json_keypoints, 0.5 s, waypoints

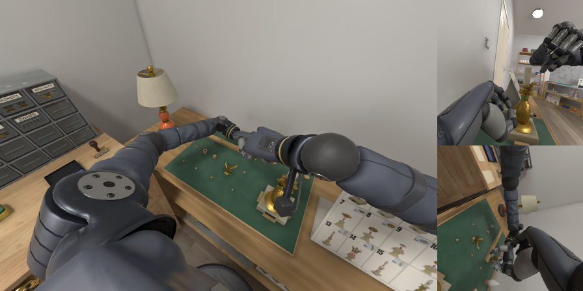R 417 150 272, 53 15 -83, -13 99 10, 16, tips 15 25 125, 15 68 126, 6 44 74, -10 40 66, -21 39 59. L 494 179 161, -50 -72 -49, -49 70 -52, 0, tips 19 -37 106, 19 -53 108, 7 -44 66, -10 -41 59, -21 -41 53. Base. Camera 113 51 612, 55 44 -71, 63 -78 0
{"right": {"points": [352.6, 131.5, 371.6, 419.0, 132.1, 270.0, 414.3, 167.8, 273.6], "thumb": [14.5, 24.9, 124.5], "index": [15.2, 68.4, 126.0], "middle": [6.5, 43.8, 74.4], "ring": [-9.8, 40.0, 66.0], "little": [-21.1, 39.0, 59.5]}, "left": {"points": [553.8, 265.0, 219.7, 489.1, 186.0, 156.0, 498.9, 172.0, 166.3], "thumb": [18.8, -37.2, 105.7], "index": [19.1, -52.9, 107.5], "middle": [6.6, -43.7, 66.2], "ring": [-9.6, -41.4, 59.0], "little": [-21.4, -40.9, 53.5]}, "base": [0.0, 0.0, 0.000]}

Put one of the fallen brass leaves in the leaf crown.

{"right": {"points": [367.5, 159.4, 363.6, 436.5, 149.1, 264.4, 444.0, 183.3, 272.6], "thumb": [14.7, 24.9, 124.5], "index": [15.1, 68.7, 125.9], "middle": [6.4, 43.8, 74.0], "ring": [-9.9, 40.0, 66.0], "little": [-21.6, 39.1, 58.8]}, "left": {"points": [561.5, 285.7, 216.9, 502.4, 185.9, 184.6, 514.9, 176.5, 197.1], "thumb": [19.3, -39.4, 104.9], "index": [19.9, -50.5, 106.3], "middle": [6.5, -43.7, 66.1], "ring": [-9.7, -41.8, 59.6], "little": [-21.1, -40.6, 53.8]}}
